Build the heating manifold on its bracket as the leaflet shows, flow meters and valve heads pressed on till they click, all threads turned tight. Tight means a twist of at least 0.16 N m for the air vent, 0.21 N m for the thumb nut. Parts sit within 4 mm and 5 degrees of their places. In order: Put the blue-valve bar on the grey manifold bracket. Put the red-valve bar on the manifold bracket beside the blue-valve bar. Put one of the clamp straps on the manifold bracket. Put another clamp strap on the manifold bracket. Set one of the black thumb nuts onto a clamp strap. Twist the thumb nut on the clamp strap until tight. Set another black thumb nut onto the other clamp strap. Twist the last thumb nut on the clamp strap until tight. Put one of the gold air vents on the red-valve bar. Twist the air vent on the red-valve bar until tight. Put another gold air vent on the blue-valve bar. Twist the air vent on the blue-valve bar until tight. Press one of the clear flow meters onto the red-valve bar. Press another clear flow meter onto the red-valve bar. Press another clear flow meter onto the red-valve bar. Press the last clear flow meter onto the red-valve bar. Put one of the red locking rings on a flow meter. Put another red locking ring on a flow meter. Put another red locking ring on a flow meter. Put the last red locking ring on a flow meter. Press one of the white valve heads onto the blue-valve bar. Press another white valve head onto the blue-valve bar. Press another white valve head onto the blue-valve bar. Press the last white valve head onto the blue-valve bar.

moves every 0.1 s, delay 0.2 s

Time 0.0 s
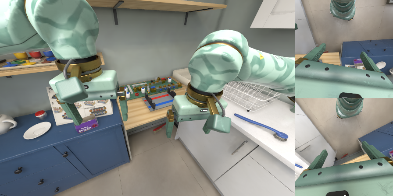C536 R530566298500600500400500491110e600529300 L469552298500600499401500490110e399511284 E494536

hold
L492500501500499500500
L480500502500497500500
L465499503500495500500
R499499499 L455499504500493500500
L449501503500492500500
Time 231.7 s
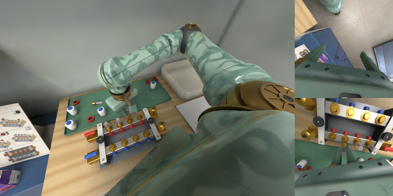C550 R476597310500600501430501428015e537535350 L387575184500600500468500405110e420531122 E458550

hold
hold
R502502499
R503504498
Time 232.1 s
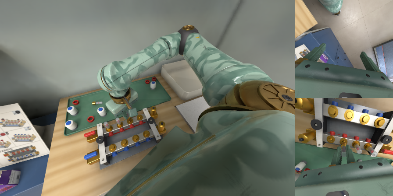C550 R476598309500600500430500428015e535536350 L387575184500600500468500405110e420531121 E458550

R503506498
R501507499
R500507500
R500507500
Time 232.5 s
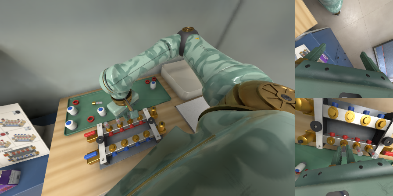C550 R477600308500600500430500428015e535537350 L387575184500600500468500405110e420531121 E458550

R500505500
hold
hold
hold
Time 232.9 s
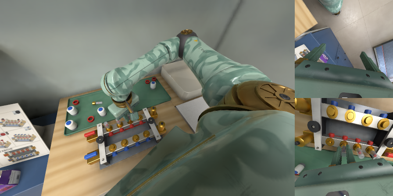C550 R477603308500600500430500428015e535539350 L387575184500600500468500405110e420531121 E458550

R500503500500500500504
R500507500
R500509500
R500510500
R500511500
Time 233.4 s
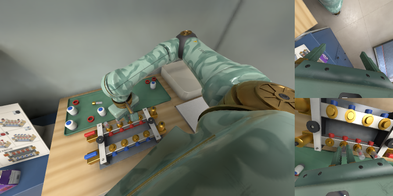C550 R477604308500600500430500428015e535540350 L387575184500600500468500405110e420531121 E458550

hold
R500510500500500500500
hold
hold
R500504500
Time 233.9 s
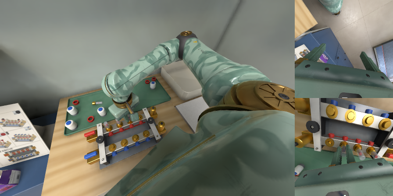C550 R477604308500600500430500428015e535540350 L387575184500600500468500405110e420531122 E458550

R500499500
R500498500
hold
hold
hold
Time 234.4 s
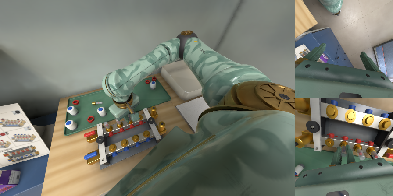C550 R477604308499600499430499428015e536540350 L387575184500600500468500405110e420531121 E458550

R499498499501500499510
R500498499501500499507
R500498500
hold
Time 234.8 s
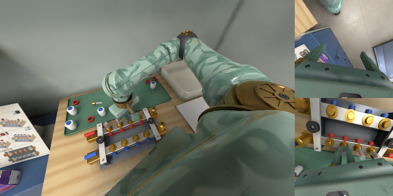C550 R477604308500600499430499428025e536540350 L387575184500600500468500405110e420531121 E458550

R500498500
R500486500
R498473501501499501500
R490467508503495503503
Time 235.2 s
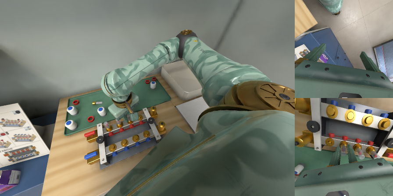C550 R477603308500600500430500428022e535539350 L387575184500600500468500405110e420531121 E458550

R479471517505489506505
R466489526506483509500
R458509530507480512500
R453519533508478514500
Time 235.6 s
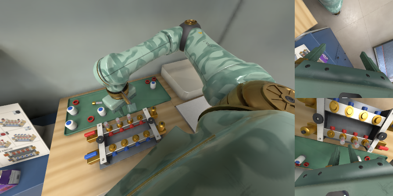C550 R473592312495600504436500423027e535532350 L387575184500600500468500405110e420531121 E458550

R453520533507477516505
R453520532506476517500
R453519531505477517503
R453519530503477518500
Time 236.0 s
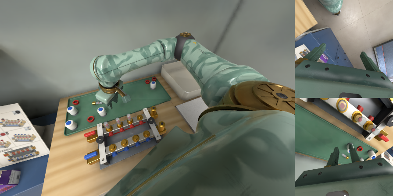C550 R454596325475596510462499407032e534543349 L387575184500600500468500405110e420531121 E458550

R453519529502477518503
R454519528500477518500
R457518526499479517500
R469520519499485513500
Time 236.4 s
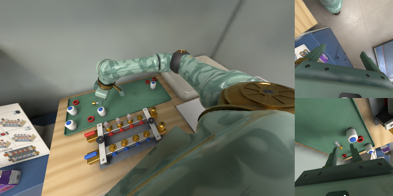C550 R435604338451587502494499400038e534557347 L387575184500600500468500405110e420531121 E458550

R484519510500492508500
R494513504
hold
hold
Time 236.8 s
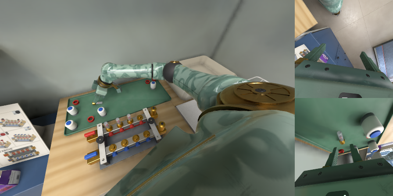C550 R422611346437577489517500401038e528566343 L387575184500600500468500405110e421531121 E458550

hold
hold
R500508500500502500500
R499517501500504500500
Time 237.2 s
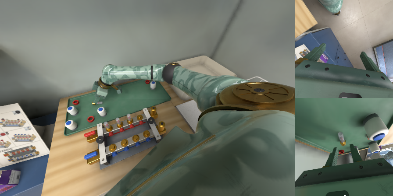C550 R421613347436576489517500401038e528567343 L387575184500600500468500405110e420531121 E458550

R500522501
R500519500
R500512499
hold
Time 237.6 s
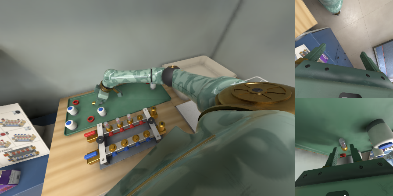C550 R421620347436577491513500401038e528570342 L387575184500600500468500405110e420531121 E458550

hold
R501500500500501500495
hold
R501500500500500500495
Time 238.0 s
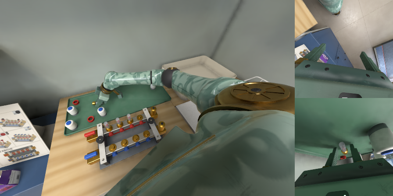C550 R421622347436576491513500401034e527571341 L387575184500600500468500405110e420531121 E458550

R500499500
R500499500500500500495
hold
R500500500500500500495
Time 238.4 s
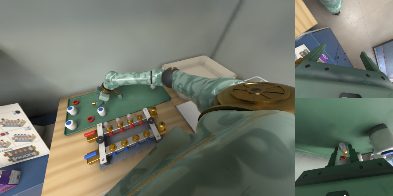C550 R421622347436576492513500401023e528571341 L387575184500600500468500405110e420531121 E458550

hold
R500500499500500500495
hold
R501499500500500500495
